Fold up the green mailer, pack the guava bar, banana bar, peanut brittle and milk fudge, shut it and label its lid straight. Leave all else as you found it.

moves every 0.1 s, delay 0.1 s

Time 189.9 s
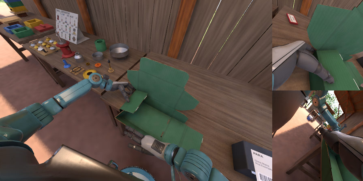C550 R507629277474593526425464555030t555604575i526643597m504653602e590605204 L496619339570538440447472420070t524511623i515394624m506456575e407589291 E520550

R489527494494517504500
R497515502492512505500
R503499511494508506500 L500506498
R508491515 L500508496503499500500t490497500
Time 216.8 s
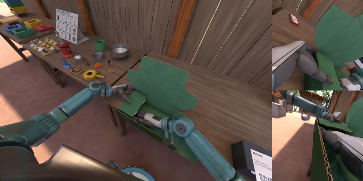C550 R508640302451586487440478577030t555604575i527644597m505653602e584605230 L498620340582517445449479417069t522510623i515396624m506456575e412596284 E520550

R488502509 L499501498500499495500t485496500
R489501508 L499497496498498492500t485495500
R493501505 L501498495498498494500t485495500
L502500496500499497500t488496499
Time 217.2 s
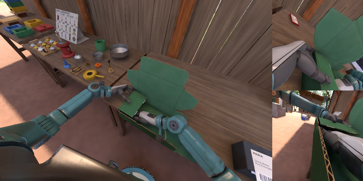C550 R502641306451586487440478577029t555604575i527644597m505653602e579605234 L498619339583511446449479417067t517508623i515396624m506456574e412597282 E520550

Rm499501499 L503502497t490496500
Rm499502498 L504503497t492497500
Lt492497500
R499501501499500500500 L503504498t493498499
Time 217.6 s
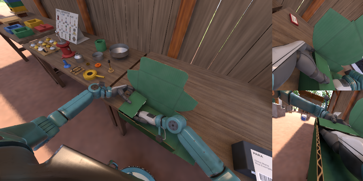C550 R501641306451586488441477577029t555604575i527644597m505652603e578605234 L499618338584509446449479417065t513507624i515396624m506456574e412598282 E520550

Rm498503497 L502506498502500500500t494498499
L502507499t495497500
L501507499t493499499
Rm498500499 L501506499501500500500t494496500
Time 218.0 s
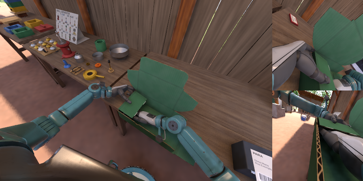C550 R501642306451586488441477578029t555604575i527644597m505652604e578605234 L499618339584510446449480417066t515507623i515396624m506457574e412598282 E520550

Rm498500500 Lt494497500m500500501
Rm498501498
Rm497503495 Lt494500499m500500502
Rm497504494 Lt495498500
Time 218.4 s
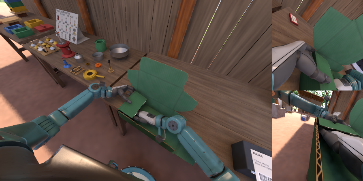C550 R501642306450586488441477578029t555604575i527644597m505652604e578605234 L499618339583510446448479417065t516507623i515396624m506457574e412598282 E520550

Lt495500499
Lt495499500
hold
Rm498504496 Lt494500499
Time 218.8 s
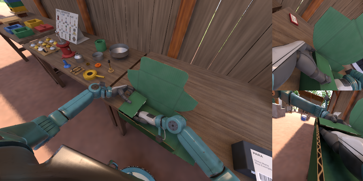C550 R501642306451586488441477577029t555604575i527644597m504652602e578605234 L499618339583510446448480417066t517507623i515396624m506457574e412598282 E520550

hold
hold
hold
hold
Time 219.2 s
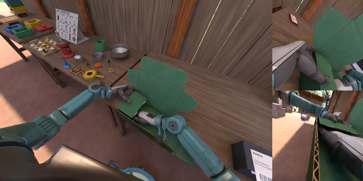C550 R501642306451586487441478578030t555604575i527644597m504654602e578605234 L499618339583510446449480417066t517507623i515396624m506457574e412598282 E520550

hold
Lt495500500
R501499500
R512499493
R526498485m500502497 Lm501499501
R534495479m501499502
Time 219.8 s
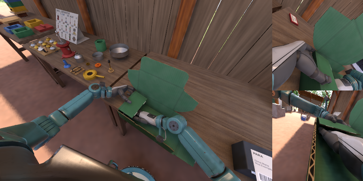C550 R503641305451586487441478578031t555604575i527644597m503656599e580605232 L499619338583510446448480417066t518508623i515396624m506457574e413598282 E520550

R534492478m502498503 Lt494499499m500499501
R532488480501500499500m501497503 L501504499
R530483484502500498500m501499501 Lt493499500
R525476495507500495500m500499500
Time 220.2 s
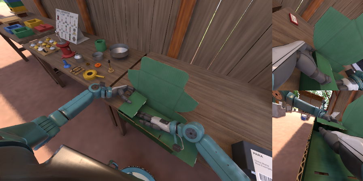C550 R517638296451587488441478578030t555604575i527644597m504654602e592603223 L499619338583510446448479417066t518507622i515396624m507456574e412598282 E520550

R518471507512500492500
R508472519514501491500
R499479526513502492500 Lm500500501
R488493530511503494500
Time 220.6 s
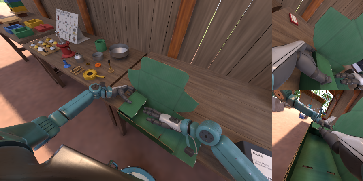C550 R525627299460592502439472574030t555604575i527644597m504653602e598599221 L499619338583510446448479417067t518508623i515396624m506456575e412598282 E520550

R481507528507503496500 Lt493498500
R485515519499502494500
R492518508493501490500 Lm500501500
R498513502493500492500m500501500 Lt493498500
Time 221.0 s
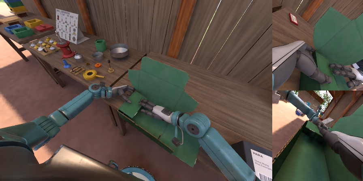C550 R520628310468594511439471574030t555604575i527644597m504653601e590602229 L499619338583510446448479417067t518508623i515396624m506456575e413598282 E520550

Rm500500501 Lm499501500
Rm500499502
Rm500497503
Rm500496504
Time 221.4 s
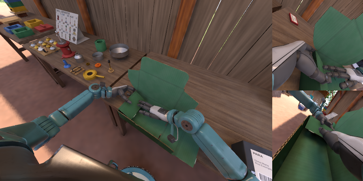C550 R519631310475597506438479575031t555604575i527644597m505656599e588602232 L499619338583510446448479417066t518508623i515396624m506457574e412598282 E520550

hold
Rm499496505
Rm499497504
Rm499497505 Lm501500501
Rm499496505
hold
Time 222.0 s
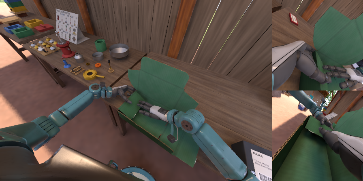C550 R519631310475597506438479575031t555604575i527644597m504655600e588602232 L499619338583510446448479417066t518507623i515396624m506457574e412598282 E520550

Rm500498503 Lt494497500m500499500
R500502501499500499500m500498503
R496508503496500496500
R490514506493500492500m500496504 Lt493500499m500500501
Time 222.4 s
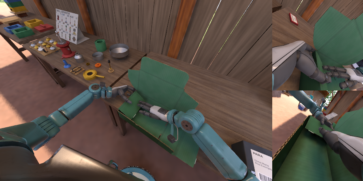C550 R519631310475597506438479575030t555604575i527644597m504655601e588602232 L499619338583510446448479417066t518507623i515396624m506456574e412598282 E520550

R491513505493500493500 Lt494498500
Rm500496503
Lt493500500
Rm500501498
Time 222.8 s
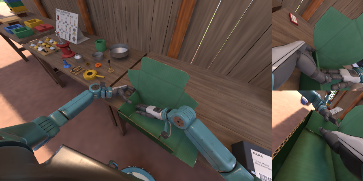C550 R517636311482598499437489577028t555604575i527644597m504649608e584602237 L499619338583510446448479417066t518507623i515396624m506456574e412598282 E520550

Rm500502496
Rm500503495
R499501501m500503494 Lt494497500
R496502503498500499500m500504493
R493504505498500497500m500504493 Lt494497500
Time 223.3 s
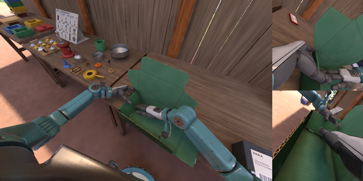C550 R517636311482598499437489577027t555604575i527644597m504649608e584602237 L499619338583510446449479417067t517508623i515396624m506456574e412598282 E520550

R491505507498500498500m500503493 L499502501500500499500
R491504507m500503494 L498500502499499499500
R490503507m500503495 L498499502499499499500m500501501
R490503506m500506494
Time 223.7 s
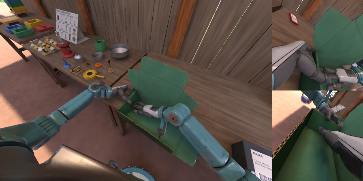C550 R514637313484599497436493577028t555604575i527644597m504650602e580602241 L499618338583510446448479417066t517507623i515396624m506456574e412598282 E520550

R489503506m500505497
R488502507m500507496 Lt497500499
R487502508m500507495 Lt498498500
R486502508m501507494 Lt498499500i500498499
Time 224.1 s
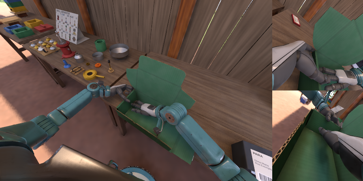C550 R511637316483599499437490577027t555604575i527644597m504648605e578602242 L496618341584510447450478416066t515507623i515395624m506457573e412597282 E520550

R488502506m501507493 Lt497500500
Rm501508493 Lm499501503
Ri500500499 Li500497499
Rm502508492
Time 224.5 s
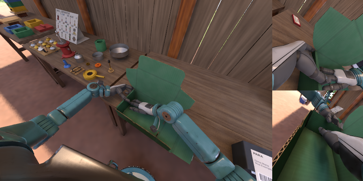C550 R508637318482598499438489578027t555604575i527643597m503648606e575602243 L496618341584510447450478416066t517508623i515396624m506457573e412597282 E520550

Ri500500499m502509491
Li500499500
Rm502509490 Li500501501m500500504
Ri500500501m502511487
